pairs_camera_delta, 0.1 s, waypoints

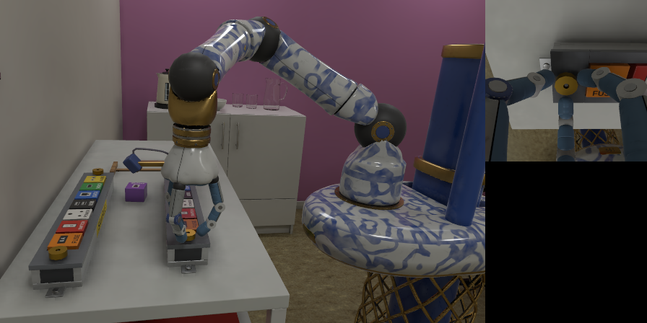R -93 113 638, -8 96 29, 30 -25 92, 29, tips 0 -23 146, 20 11 147, -19 11 146. Base. Camera 1214, 6 -96 -28

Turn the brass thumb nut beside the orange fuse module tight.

position x=+0 y=+3 z=+1 rotation rx=+0.5 ry=-11.2 rz=-3.7 grip=-1 thumb thumb_x=+0 thumb_y=+1 thumb_z=+0 index index_x=+0 index_y=+0 index_z=+0 middle middle_x=+0 middle_y=+0 middle_z=+0 | base forward=+0 left=+0 turn_left=+0.0
